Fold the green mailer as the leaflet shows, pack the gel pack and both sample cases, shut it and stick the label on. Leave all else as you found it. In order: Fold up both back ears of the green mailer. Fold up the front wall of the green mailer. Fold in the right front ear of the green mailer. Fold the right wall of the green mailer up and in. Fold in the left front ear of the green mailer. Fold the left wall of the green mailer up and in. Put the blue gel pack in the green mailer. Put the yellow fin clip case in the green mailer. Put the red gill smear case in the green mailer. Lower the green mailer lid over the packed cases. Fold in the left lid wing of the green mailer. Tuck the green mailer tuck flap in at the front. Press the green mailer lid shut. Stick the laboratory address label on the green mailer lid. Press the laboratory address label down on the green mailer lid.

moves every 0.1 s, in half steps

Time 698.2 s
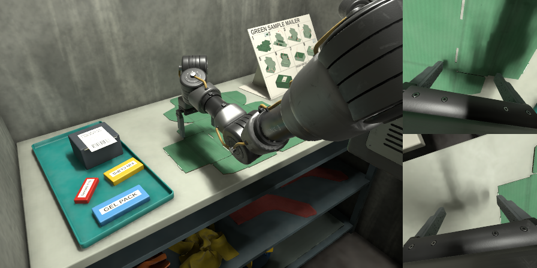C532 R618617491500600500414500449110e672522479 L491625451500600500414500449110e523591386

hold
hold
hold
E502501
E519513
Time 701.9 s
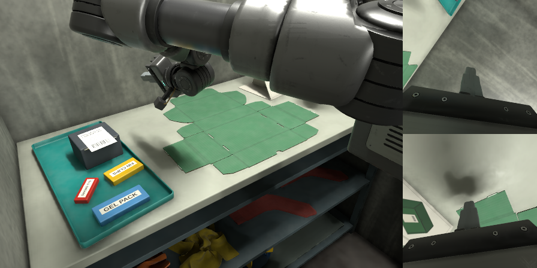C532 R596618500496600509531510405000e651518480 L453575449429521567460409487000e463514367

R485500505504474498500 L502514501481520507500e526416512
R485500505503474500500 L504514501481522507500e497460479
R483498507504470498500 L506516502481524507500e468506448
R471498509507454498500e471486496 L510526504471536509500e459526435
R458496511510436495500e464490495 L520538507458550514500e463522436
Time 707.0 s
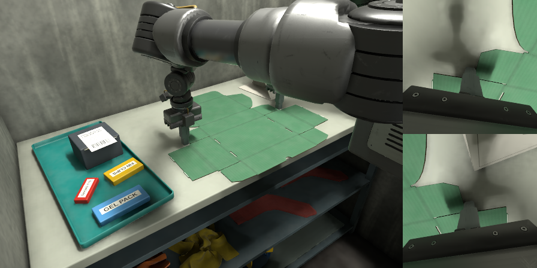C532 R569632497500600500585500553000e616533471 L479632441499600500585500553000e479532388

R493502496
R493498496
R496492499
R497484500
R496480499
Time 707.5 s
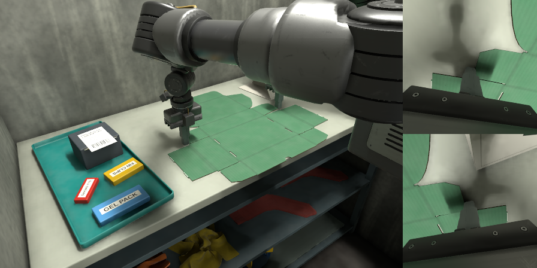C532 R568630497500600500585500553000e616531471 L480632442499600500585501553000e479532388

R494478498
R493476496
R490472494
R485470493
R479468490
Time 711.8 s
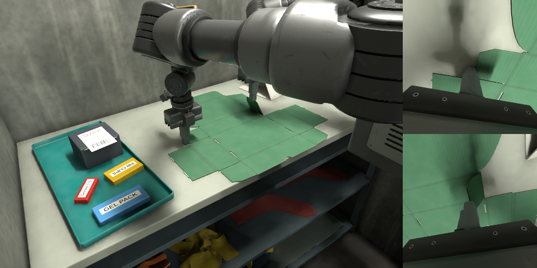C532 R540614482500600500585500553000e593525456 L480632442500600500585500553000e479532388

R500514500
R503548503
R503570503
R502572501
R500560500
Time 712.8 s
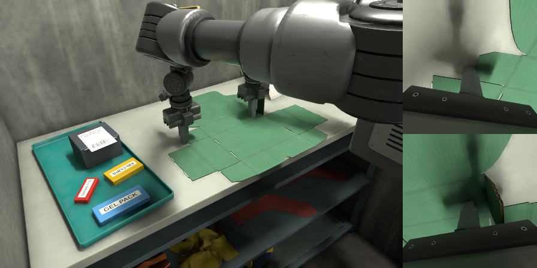C532 R540631482500600500585500553000e589539451 L479632443500600500585500553000e480533389

L503498508
L502492507
L502484507
L502480507
L505480507
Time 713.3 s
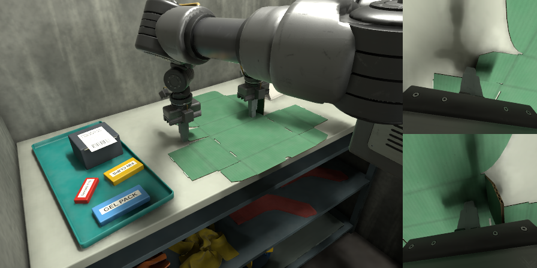C532 R540631482500600500585500553000e589539451 L479629443499600500585500553000e480531389

L506478508
L509474511
L514470512
L520468517
L525468520
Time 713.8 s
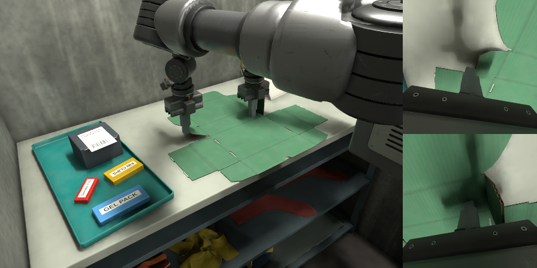C532 R540631482500600500585500553000e589539451 L481622444499600500585501553000e480527390

L533472523
L536478526
R499514502 L545486531
L549494535
L545500531
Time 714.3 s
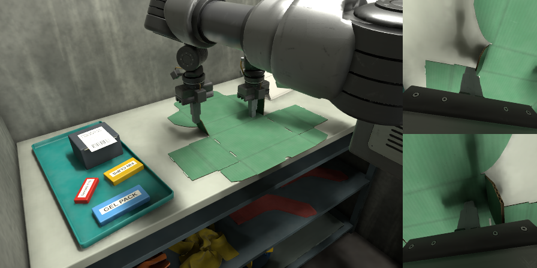C532 R540631482500600500585500553000e589539451 L490616450499600500585500553000e486524394

L543504530
L540512527
L537518527
L533524526
L528530522
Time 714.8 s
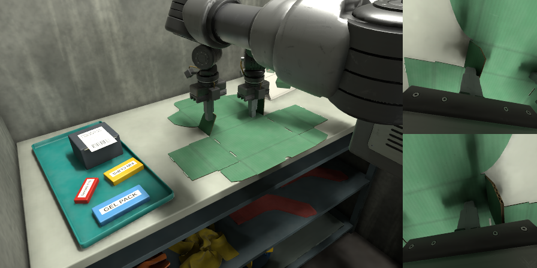C532 R540631482500600500585500553000e589539451 L501619457500600500585500553000e495527401

L524534518
L518538516
L514540512
L509538508
L505528507
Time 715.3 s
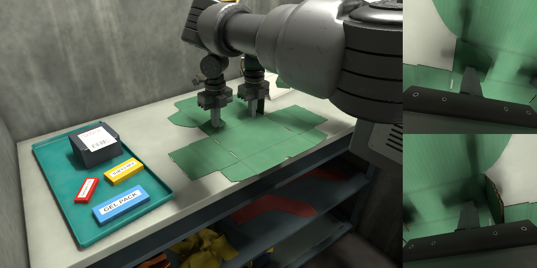C532 R540631482500600500585500553000e589539451 L506627460500600500585500553000e502533404

hold
hold
hold
L499502502
hold
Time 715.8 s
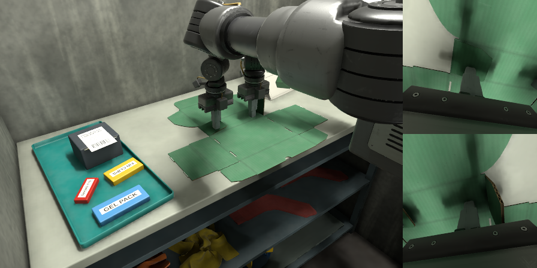C532 R540631482500600500585500553000e589539451 L506629460500600500585500553000e502534404

hold
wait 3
L496506505
hold
hold
hold
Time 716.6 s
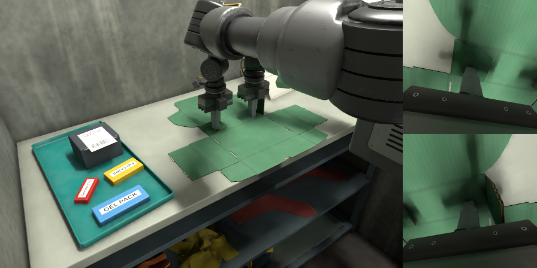C532 R540631482500600500585500553000e589539451 L506629460500600500585500553000e503535404

L497486503
L496468502
L495454503
L496450502
L497450503
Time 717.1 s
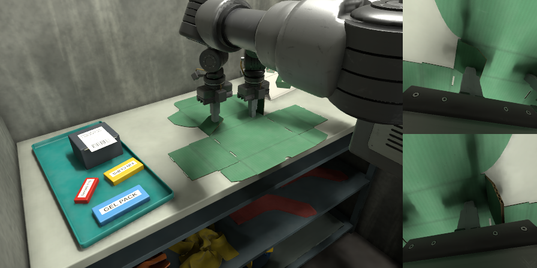C532 R540631482500600500585500553000e589539451 L505620460500600500585500553000e500529403

L500456503
L503464505
R501510498 L503476505
R505492486 L506490502
R512470468500504500500 L508500497
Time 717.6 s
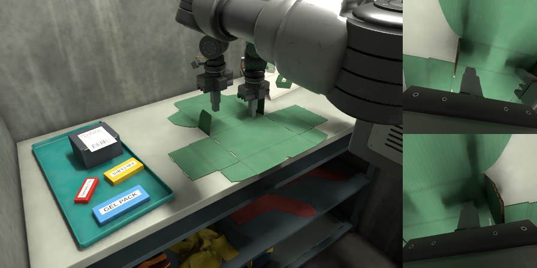C532 R541631481500600500585500553000e591537453 L506612461500600500585500553000e499523403

R527462444500524500500e558450558 L511502494
R544466419500544500500 L511498491
R554480404498560499500 L512500489
R553486403500566500500e551490536 L511502491
R554492404498568499500e534484525 L511504494
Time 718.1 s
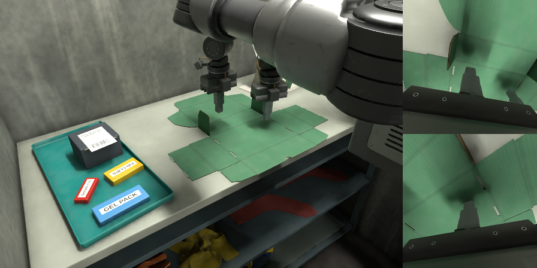C532 R551624462500600500599500517000e606530466 L509612459500600500585500553000e498523402

R557492398498570499500e527488518 L515506492
R560494398498570499500e524498513 L521512491
R558494400498568499500e509494505 L528518492
R557494398497570497500e494492498 L531522498
R554496398497568497500e481486491 L531528498
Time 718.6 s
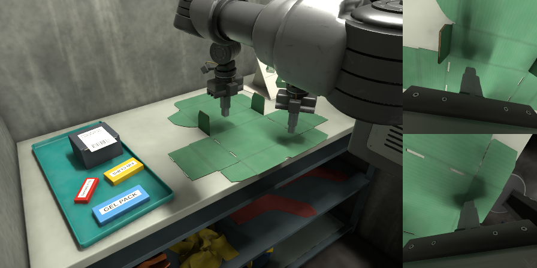C532 R566622436500600500590500457000e610528468 L514616457500600500585500553000e498525403

R542494394497566497500e465490480 L530528499
R531496389498562496500e444498467 L531532498
R512496386500554497500e424490450 L533530499
R498498395500546497500e421490442 L530528499
R494498431498530499500 L518516500
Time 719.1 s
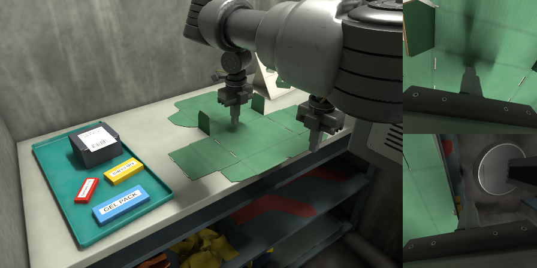C532 R572621409501600499557498418000e595525458 L522623457500600500585500553000e503530405

R497500473
hold
hold
hold
hold
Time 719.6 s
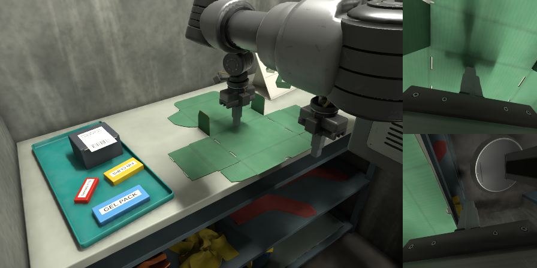C532 R572621405501600498553498415000e593525456 L523624457500600500585500553000e503531405

hold
R500500497 L500498497
R500500497 L501496496
hold
R498500499
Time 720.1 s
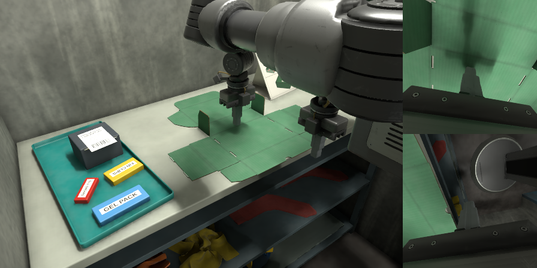C532 R572621405501600498553498415000e593525456 L523624457500600500585500553000e502530405

L500500500
hold
R502500501502500501540 L502502501500500500540
R503506500503500503540 L500504500500500500540
R503512497507500504540 L501506498500500500540
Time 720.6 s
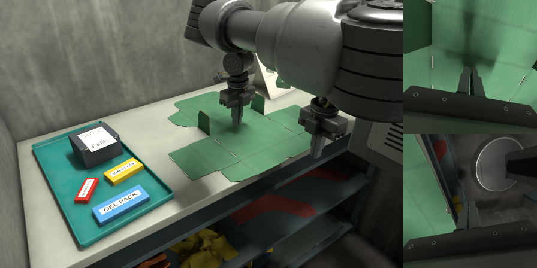C532 R572621405500600499553499415008e593525456 L523624457500600500585500553012e503531405

R503520497510500506540 L501508498500500500540
R501524498512500508540 L501512498500500500540
R502528501515500507540 L500516500500500500540
R500530500516500509540 L500516500500500500540
R500532500518500510535 L500516500500500500531
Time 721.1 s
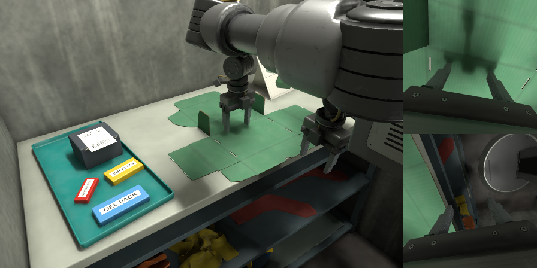C532 R572628405494599510553512416080e587530450 L523628457500600500585500553084e503533405

R500532500515500510500 L500516500
R500530500510500506500 L500516500
R499526502 L500516500
R499522504 L500516500
R496520507 L500516500
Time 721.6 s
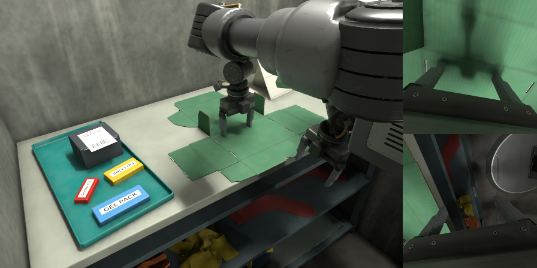C532 R572635405489598518552521417100e583537445 L523631457500600500585500553101e504536405

R492512512 L500518500
R491504516 L500522500
R493496515 L500524500
R494490510
R495482509498500499500
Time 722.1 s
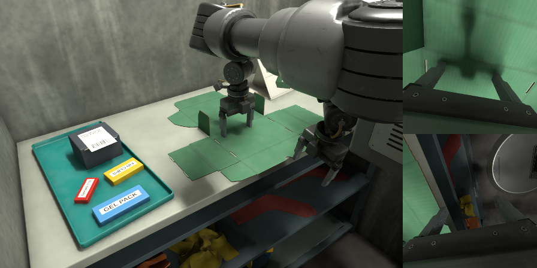C532 R571635407489598518552521417099e585537447 L523631457500600500585500553101e505536405

R494478510496500499500
R494474510494500498500
R492470512493500496500
R491466516491500495500e518462521
R489460519490500494500
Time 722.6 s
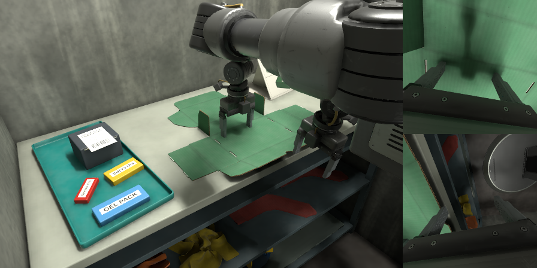C532 R570629408493599511553513416099e588531451 L523631457500600501585500553101e505536405

R485454524488500492500
R482452527485500493500
R480456533485500493500
R476462537487500494500
R471472546493500496500
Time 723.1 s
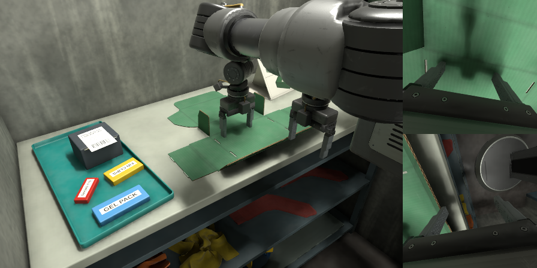C532 R567618413500600499553499415099e597522459 L523631457500600501585500553101e505536405

R468486552
R466498555
R467506553
R468510552
R471512552e503498500
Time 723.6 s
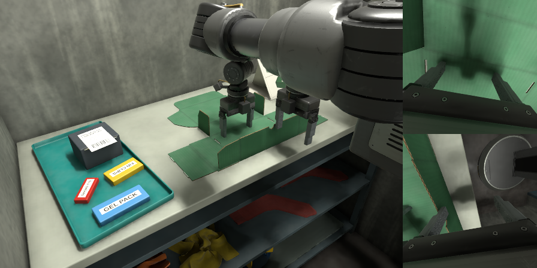C532 R560616424501600499553499415100e600520461 L523631457500600501585500553101e505536405

R471520549 Le504506501
R473528546
R477536541
R480544535
R484552528
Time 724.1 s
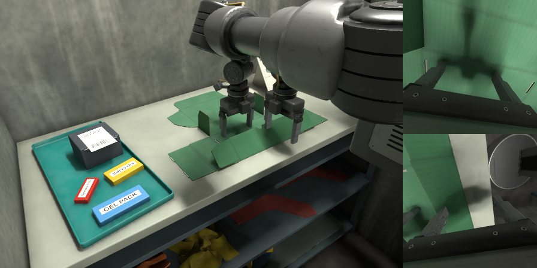C532 R554622433501600498554498416098e599523461 L523631457500600501585500553100e505535405

R486560525
R490554521
hold
R494504510497500497500 L494508510498500499500
R493500508
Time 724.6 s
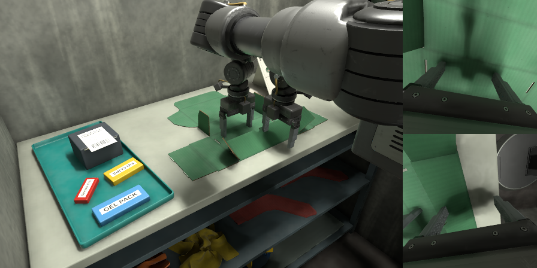C532 R553625435498600503554504416099e599525460 L523631457499600501585500553101e505535405

R496500505494500498497 L495510506
hold
hold
hold
hold
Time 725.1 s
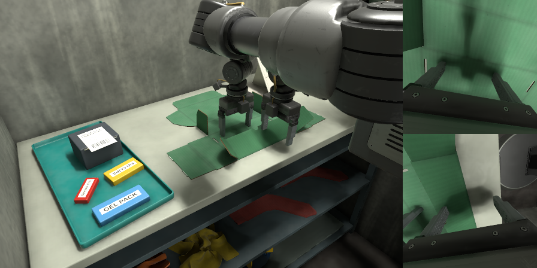C532 R552624436498600502554503416097e599525461 L522631458499600501585500553100e505535406

hold
R501510498495500496500 L498516499
R500512500494500495500 L498522499
R502516501491500495500 L498528499
R500520503491498495500 L498532499
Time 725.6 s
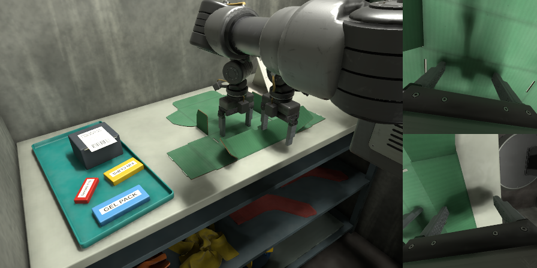C532 R552624436499600501553502415097e599525461 L522631458499600502585500553100e505535406

R502522504490498494500
hold
R502520501492500493500
hold
hold
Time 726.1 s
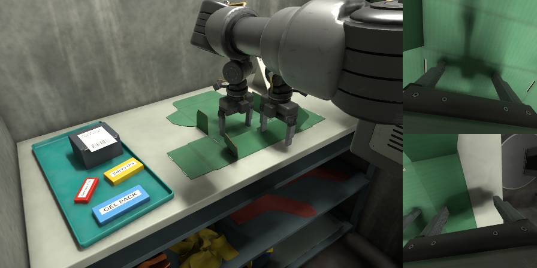C532 R552626437500600500554500416097e599526461 L522631458499600502585500553100e505535406

hold
hold
hold
R522492493
R543474484
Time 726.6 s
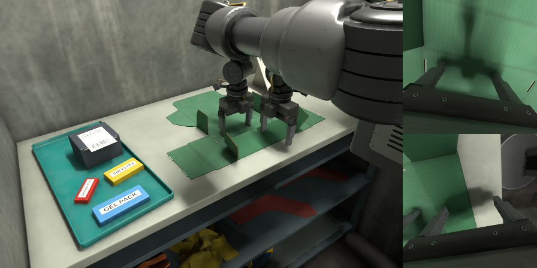C532 R553625436500600499554499416097e600525461 L522631458499600501585500553100e505535406

R565472483
R577480482
R584490483e547486528
R587500485e547494525
R582510497e552502529
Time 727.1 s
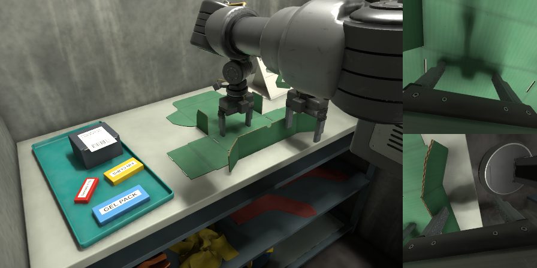C532 R573620431502600498554497416096e611521469 L522631458499600501585500553100e505535406

R579520510e556512527
R572526521500500500500
R568534525
R566532531
R563532528500500500500
